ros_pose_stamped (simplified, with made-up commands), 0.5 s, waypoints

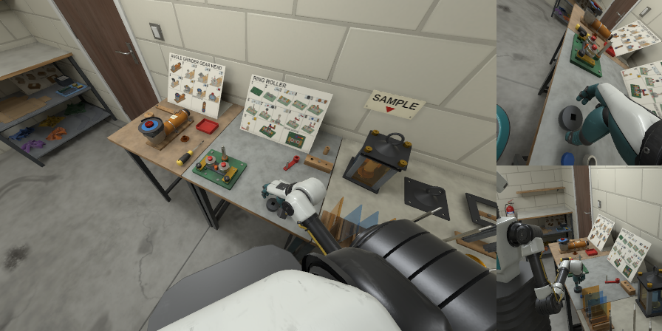R 324 -249 43, 1 0 -100, 93 37 1, 69, tips 15 5 125, 23 88 126, 6 89 125, -10 40 66, -21 39 59. Base. Head -22 52. Camera 59 -32 701, 57 -23 -79, -38 -93 0
pose: {position: {x: 0.3240, y: -0.2491, z: 0.0425}, orientation: {x: 0.563, y: 0.827, z: 0.001, w: 0.003}}
gripper: {position: 0.0685}
thumb: {thumb_x: 0.0149, thumb_y: 0.0049, thumb_z: 0.1246}
index: {index_x: 0.0235, index_y: 0.0884, index_z: 0.1256}
middle: {middle_x: 0.0061, middle_y: 0.0885, middle_z: 0.1253}
ring: {ring_x: -0.0100, ring_y: 0.0399, ring_z: 0.0661}
little: {little_x: -0.0211, little_y: 0.0391, little_z: 0.0593}
base: {forward: 0.0000, left: 0.0000, turn_left: 0.000}
head: {pan: -0.385, tilt: 0.908}

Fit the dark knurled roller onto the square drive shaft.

pose: {position: {x: 0.3238, y: -0.2504, z: 0.0191}, orientation: {x: 0.563, y: 0.827, z: 0.001, w: -0.001}}
gripper: {position: 0.0533}
thumb: {thumb_x: 0.0150, thumb_y: 0.0116, thumb_z: 0.1247}
index: {index_x: 0.0235, index_y: 0.0813, index_z: 0.1256}
middle: {middle_x: 0.0061, middle_y: 0.0786, middle_z: 0.1253}
ring: {ring_x: -0.0100, ring_y: 0.0400, ring_z: 0.0661}
little: {little_x: -0.0209, little_y: 0.0390, little_z: 0.0593}
base: {forward: -0.0001, left: -0.0003, turn_left: 0.000}
